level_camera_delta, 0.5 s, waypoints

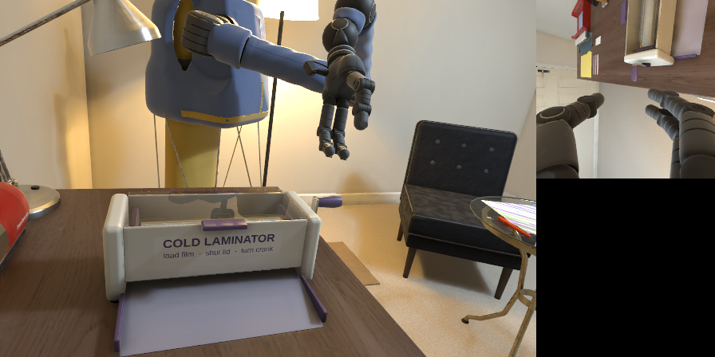R 157 120 632, 2 66 -75, -20 74 64, 70, tips 0 -47 177, 15 45 178, -15 45 178. Camera 1069, 3 32 95, 99 -10 0

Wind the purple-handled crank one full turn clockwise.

done
